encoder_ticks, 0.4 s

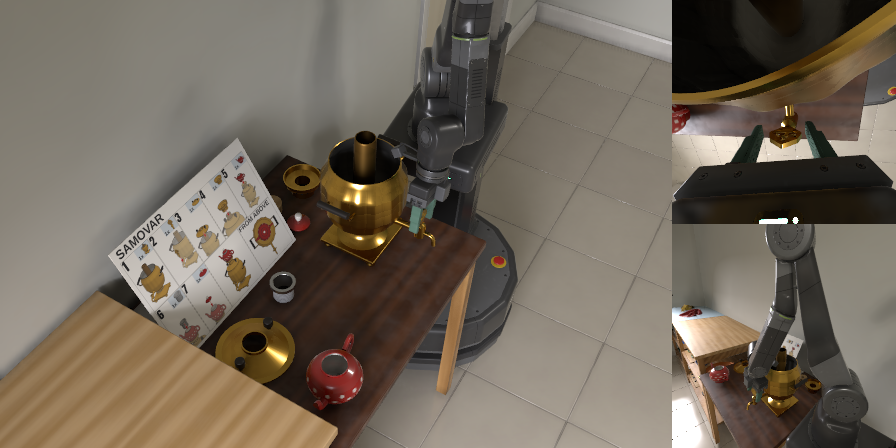R joints -27 31 127 -26 14 148, 390 79 155, 19 -2 -98, -98 10 -19, 59. Torso joints 421. Camera 1564 436 1429, -62 -30 -73, -44 90 0
1736,2398,3495,1751,2207,3737,59,421

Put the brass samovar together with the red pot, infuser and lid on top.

1734,2375,3484,1800,2238,3689,59,421
